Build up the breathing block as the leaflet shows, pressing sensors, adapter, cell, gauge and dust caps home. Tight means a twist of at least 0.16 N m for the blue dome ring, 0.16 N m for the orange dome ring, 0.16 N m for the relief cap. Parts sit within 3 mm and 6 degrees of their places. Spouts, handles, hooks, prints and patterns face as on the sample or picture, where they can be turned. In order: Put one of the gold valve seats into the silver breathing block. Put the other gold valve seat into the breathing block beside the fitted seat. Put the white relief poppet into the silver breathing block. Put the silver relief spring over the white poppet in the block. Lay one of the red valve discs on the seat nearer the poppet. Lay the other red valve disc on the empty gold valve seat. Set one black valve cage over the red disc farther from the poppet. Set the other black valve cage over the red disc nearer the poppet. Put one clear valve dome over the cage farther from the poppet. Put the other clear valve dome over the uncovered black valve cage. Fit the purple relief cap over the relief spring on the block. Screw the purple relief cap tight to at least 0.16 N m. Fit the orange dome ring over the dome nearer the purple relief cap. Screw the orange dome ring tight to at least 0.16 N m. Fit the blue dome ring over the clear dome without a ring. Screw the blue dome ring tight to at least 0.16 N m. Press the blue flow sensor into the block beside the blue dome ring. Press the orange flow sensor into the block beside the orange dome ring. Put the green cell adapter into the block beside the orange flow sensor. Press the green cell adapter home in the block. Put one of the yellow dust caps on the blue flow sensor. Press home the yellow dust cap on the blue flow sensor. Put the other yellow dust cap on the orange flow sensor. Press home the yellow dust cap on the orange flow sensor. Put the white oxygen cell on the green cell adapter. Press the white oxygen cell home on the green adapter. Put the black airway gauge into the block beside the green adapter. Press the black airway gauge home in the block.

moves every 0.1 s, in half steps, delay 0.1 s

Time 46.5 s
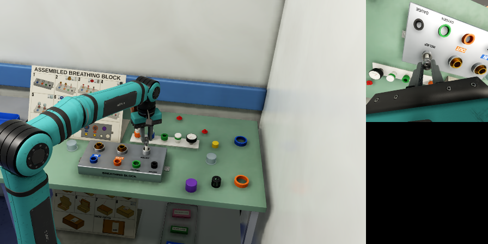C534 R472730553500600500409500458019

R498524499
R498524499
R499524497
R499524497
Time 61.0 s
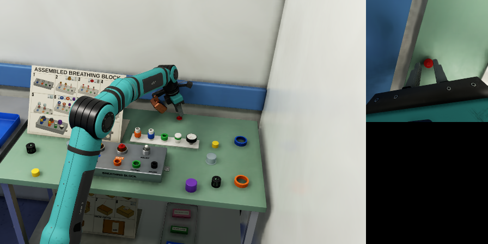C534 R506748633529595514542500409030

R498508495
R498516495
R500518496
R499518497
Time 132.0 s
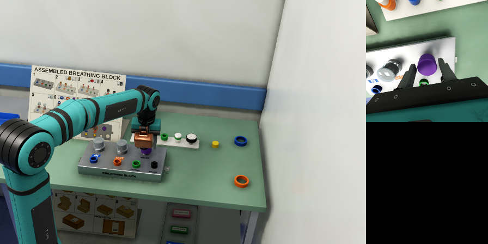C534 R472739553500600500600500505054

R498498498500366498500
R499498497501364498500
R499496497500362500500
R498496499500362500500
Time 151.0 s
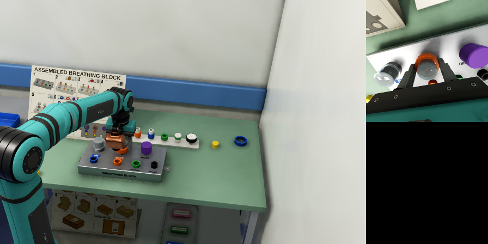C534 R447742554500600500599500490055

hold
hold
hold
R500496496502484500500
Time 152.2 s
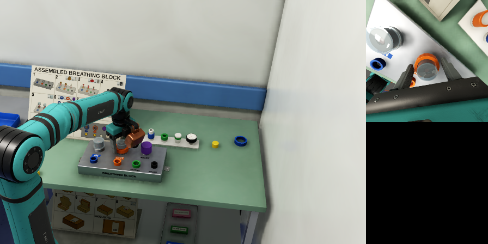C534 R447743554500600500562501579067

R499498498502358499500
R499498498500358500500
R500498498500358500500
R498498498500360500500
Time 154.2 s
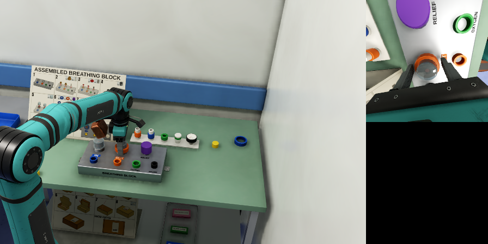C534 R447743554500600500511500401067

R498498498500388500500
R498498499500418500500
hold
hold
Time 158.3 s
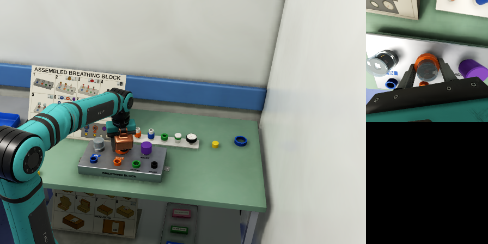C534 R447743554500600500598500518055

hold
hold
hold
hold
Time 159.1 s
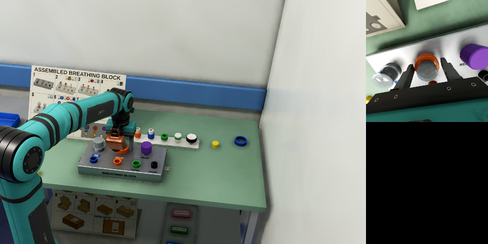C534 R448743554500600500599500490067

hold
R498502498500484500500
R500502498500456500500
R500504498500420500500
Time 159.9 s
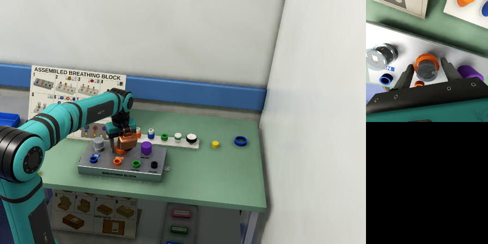C534 R447744554500600500587500550067

R498496499500358500500
R499498499500358500500
R499498498500358500500
R499498498502358499500
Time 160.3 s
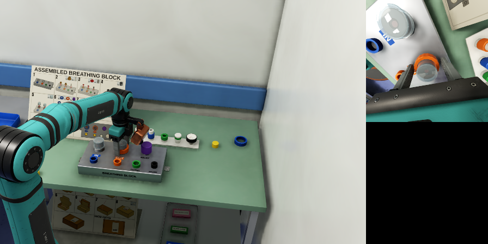C534 R447744554500600500527500596067

R500498498502360500500
R498498498502360500500
R498498498500358500500
R499498497500358500500
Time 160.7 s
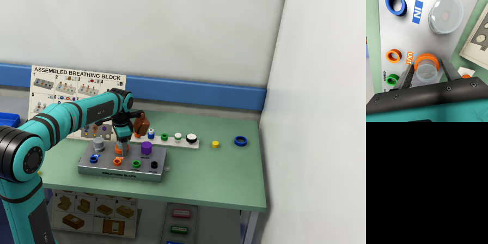C534 R447744554500600500451500587067

R499496497500358500500
R500496497500358500500
R499496498500358500500
R499498498500358500500
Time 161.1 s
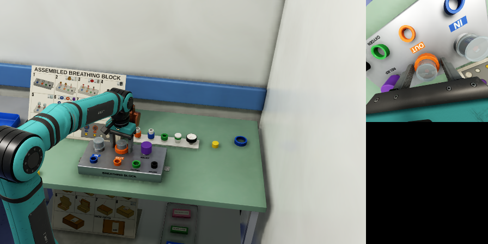C534 R447743554500600500404500527067

R500498498500360500500
R500498498500360500500
R498498498500360500500
R498498499500358500500
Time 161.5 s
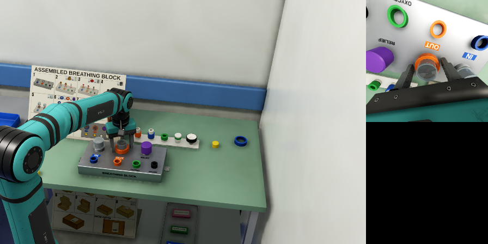C534 R447743554500600500412500452067

R498498499500358500500
R499498499500358500500
R499498498500358500500
R499498498500358500500
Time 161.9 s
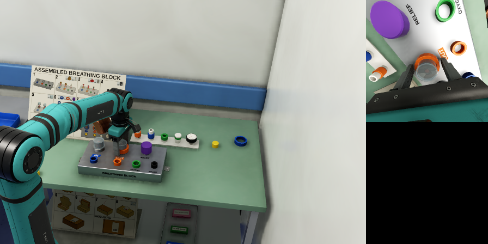C534 R447744554500600500472500404067

R500498498500358500500
R500498498500370500500
R500496498500388500500
R499496497500418500500
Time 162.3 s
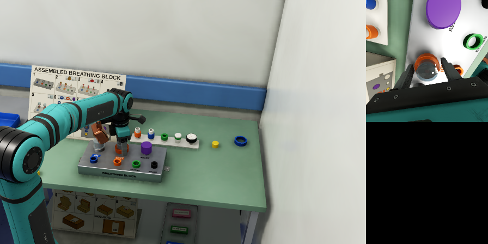C534 R447744554500600501546500411067

hold
R498498499
R499498499499494499500
hold
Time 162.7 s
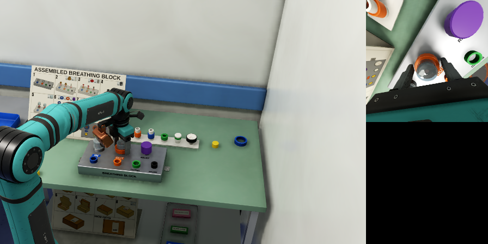C534 R447743554500600501568500427067

hold
R500498497500500500480
hold
hold
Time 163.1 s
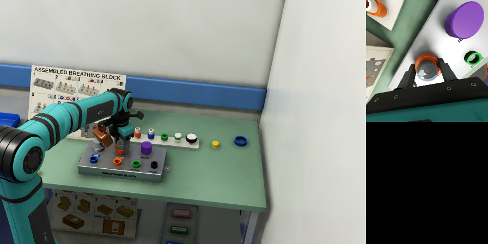C534 R447743554500600500569500427054

R499498499
R499498499500506500500
R499498499500532500500
R499498499501564501490
R498498499502600501500
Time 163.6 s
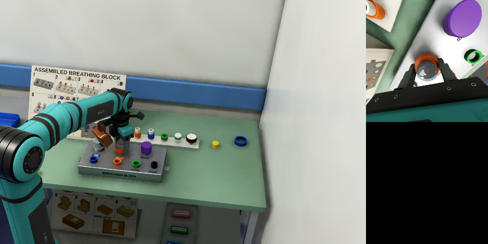C534 R447744554500600500563500422053

R498498499502624501500
R498498499500638500500
R498498499502644501500
R498498500502646500500
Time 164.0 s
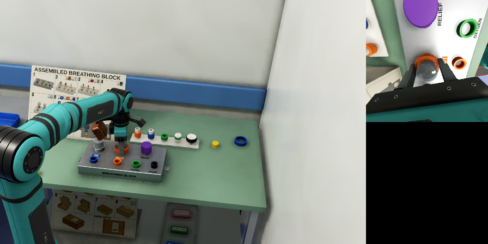C534 R447744554500600500501500400053

R498496498502648500500
R499496498502648499500
R499496498502648499500
R499496498502648499500
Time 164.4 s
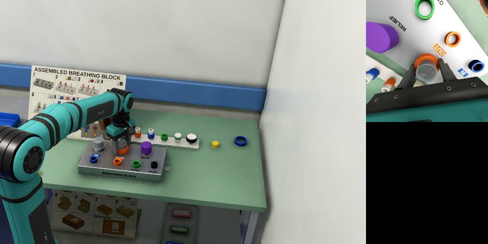C534 R447744554500600500428500430053

R498496499501646498500
R498496499501646498500
R498496499501646498500
R500496500500648500500
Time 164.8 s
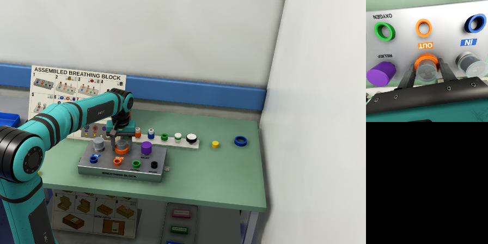C534 R447744554500600500400500504053

R500496500500648500500
R500496500500648500500
R500496500500646500500
R499494499500646500500
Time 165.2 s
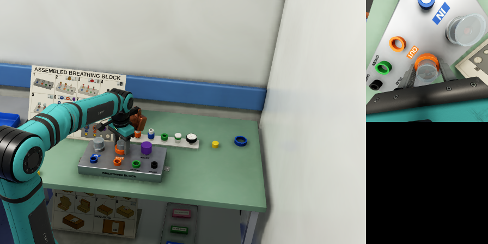C534 R447744554500600500434500575053

R498494499500646500500
R500494500500648500500
R500494500500648500500
R500494498500648500500
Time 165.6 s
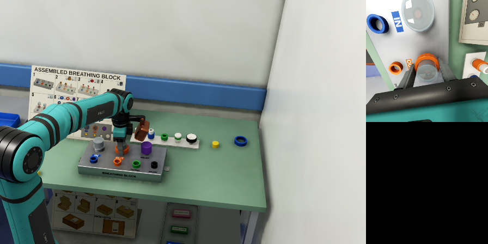C534 R447744554500600500509500600053

R500494498500644500500
R499494498500626500500
R499494498500602500500
R499494499500566500500
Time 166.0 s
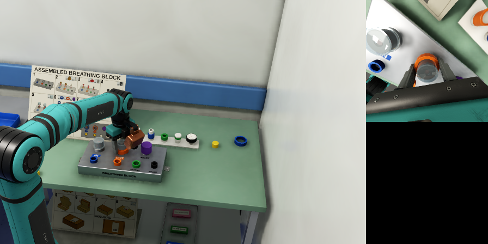C534 R447744554500600500575500566053

R498494499500536500500
hold
hold
hold
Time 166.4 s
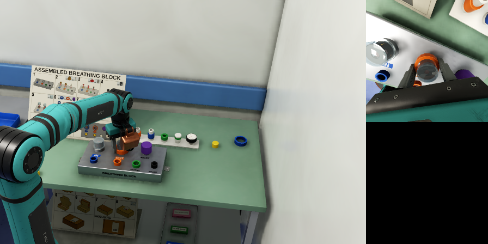C534 R447744554500600500586500551053

hold
R498494499500508500513
R499494497500508500500
hold
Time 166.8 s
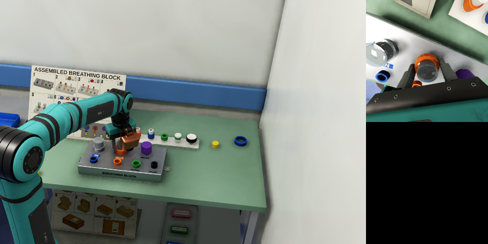C534 R447744554500600500587500550066

hold
hold
hold
R498482499
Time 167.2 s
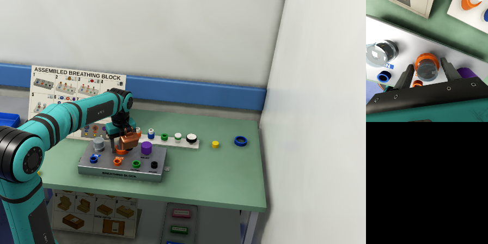C534 R447744554500600500588500548066

R498462499
R498432499
R501412498
R507410492500498500500
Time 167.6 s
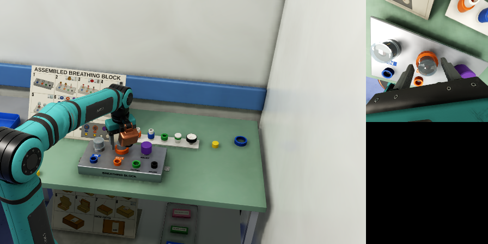C534 R447737554500600500588500548066

R519424490500494500504
R550444491500480500500
R585460499500464500500
R615476509500450500500
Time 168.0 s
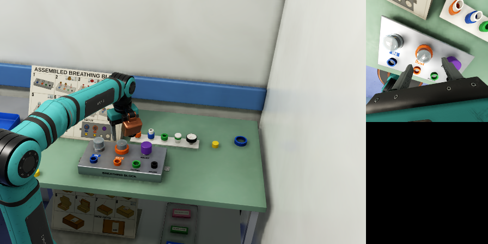C534 R452726553500600500585500553070

R632488522500442500500
R638498530500438500500
R639506534501438499500
R640510536501438499500
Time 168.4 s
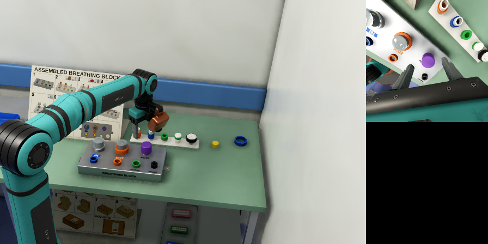C534 R472724556499600500565500576070

R639512539500438497500
R639514541501436497500
R636518543501436497500
R635520542502436499500
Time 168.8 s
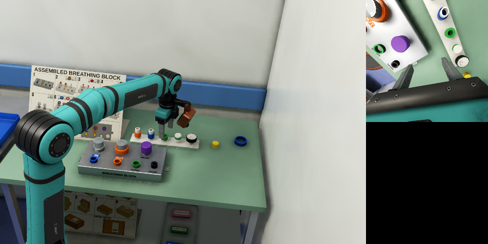C534 R494726563500600500535500594070

R634522543500438500500
R635522545500438498500
R633524546500438498500
R632524545502438498500
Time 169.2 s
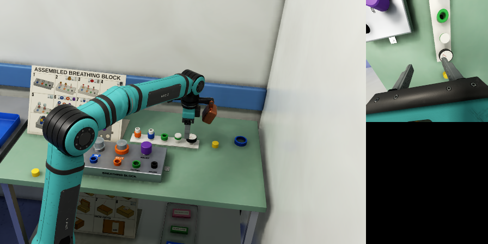C534 R516730570499600500501500600070

R632526545502438498500
R631528547500440498500
R631530546500440498500
R630532548500440500500
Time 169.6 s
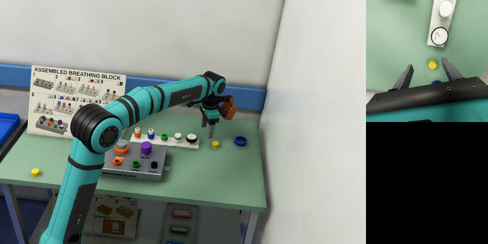C534 R537734578500600500467500594070

R630532547500438500500
R629536546501440498500
R626538546501440498500
R615542542501446498500
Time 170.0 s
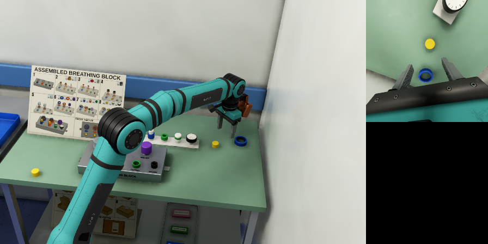C534 R558740586500600500438500578070

R600542537501452498500
R573538526500466500500
R546530516502478499500
R523518507
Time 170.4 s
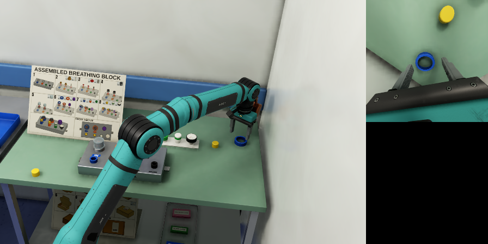C534 R574747592500600500420500560070

R508508501
hold
R499498498500500500500
hold
hold
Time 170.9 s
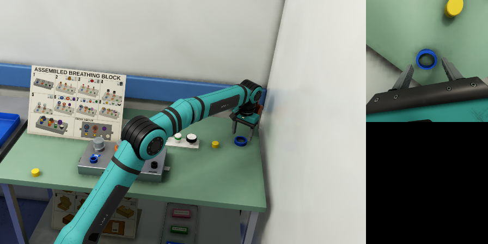C534 R576749593500600500418500558070

R497496495
hold
R495502493
R497512495
R498522497
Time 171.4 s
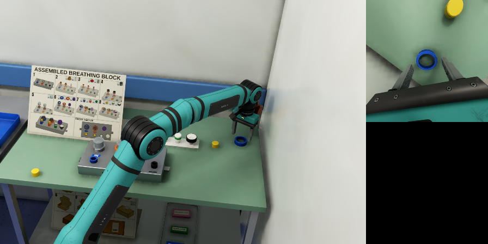C534 R575749592500600500418500558070

R499526498
R499526498
R499522498
R499514498
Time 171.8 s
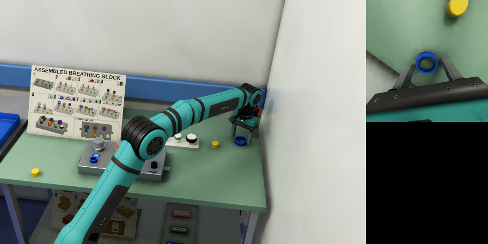C534 R575754592500600500418500558070

R499508498
hold
hold
R499496498500500500479
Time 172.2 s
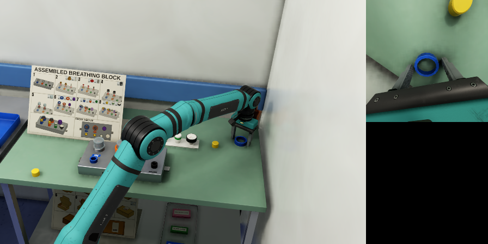C534 R575756592500600500418500558070

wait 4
R498496497500500500493
R498496497500500500504
hold
hold
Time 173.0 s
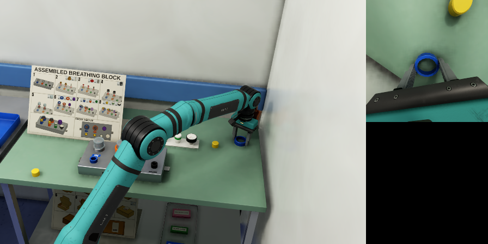C534 R575756592500600500418500558055

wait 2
R492482496502498499500
R481466494502496499500
R448448485500490500500
R415438479500484500500
R384438472500478500500
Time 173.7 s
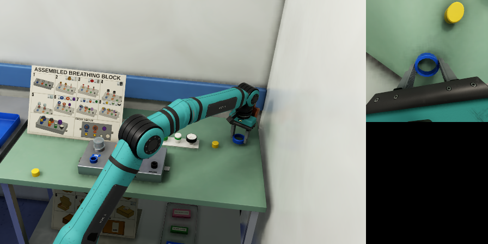C534 R571751591500600500417500555055

R367442467500474500500
R359452463500472500500
R356458463500472500500
R354464463501472502500
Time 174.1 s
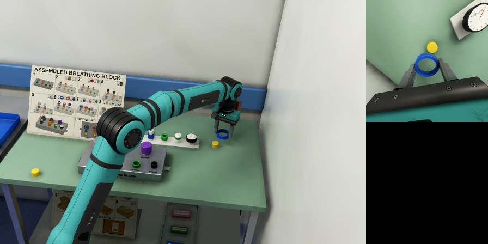C534 R551743586501600500410501543055

R354466463501472502500
R353468462501470502500
R353470464500470500500
R352472463498470501500
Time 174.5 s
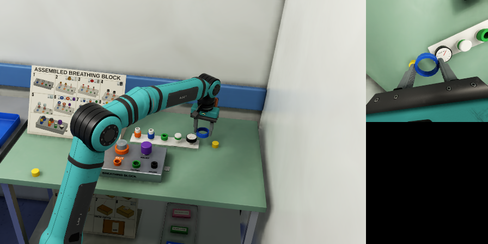C534 R528738581500600501404500528055

R351472463498472501500
R352474463500472502500
R353476462500472502500
R353478462500472502500
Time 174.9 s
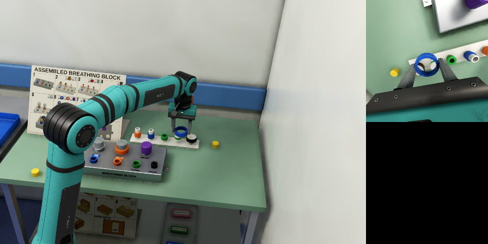C534 R504734575501600500401501512055

R351480463500470502500
R351480463500470500500
R351480461500470500500
R351482462500472500500
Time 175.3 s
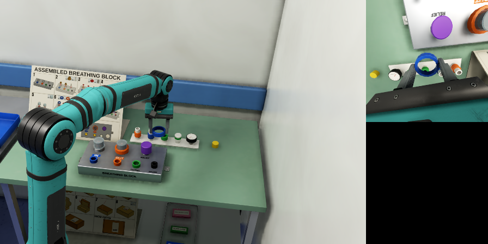C534 R481731569501600500400501496055

R352484462500472502500
R351486462500472502500
R352488462500472502500
R350490462500470502500
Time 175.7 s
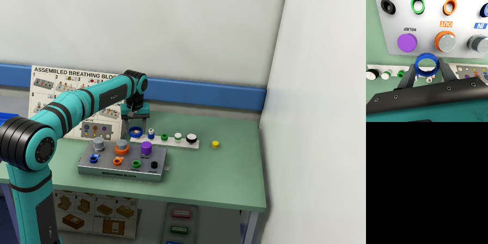C534 R457729564501600500402501480055

R353492463500470502500
R360496464499472502500
R376500469499476502500
R404506476501482503500
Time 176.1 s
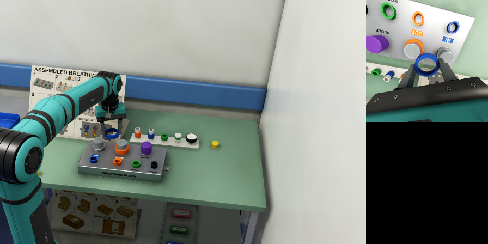C534 R434729558501600500407500464055

R435508485502488501500
R465508491
hold
R495500497
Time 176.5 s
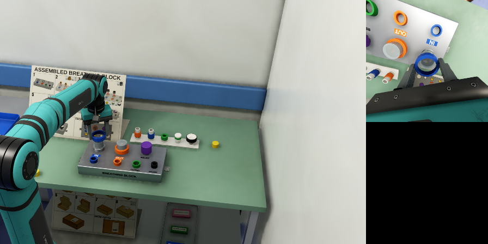C534 R424730556500600500409500458055

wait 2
R500504500
R500512500
R500522500
R500526500
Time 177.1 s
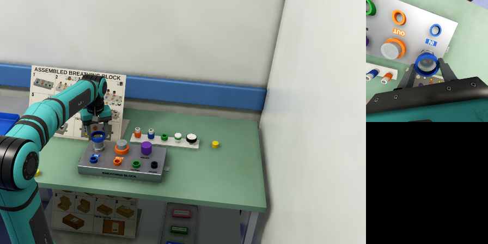C534 R424731556500600500409500458055

R500528500
R498528499
R499528497
R499526497
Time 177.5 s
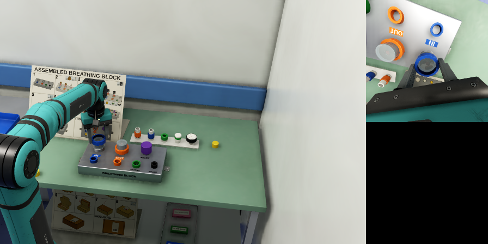C534 R424736556500600500409500458055

R501528498
R501526498
R499520497
R499512497
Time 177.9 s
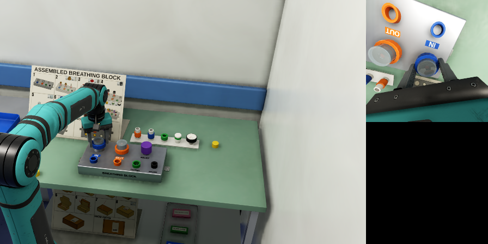C534 R424741556500600500409500458055

hold
hold
hold
R501502498500528500500
R501502498500560500500
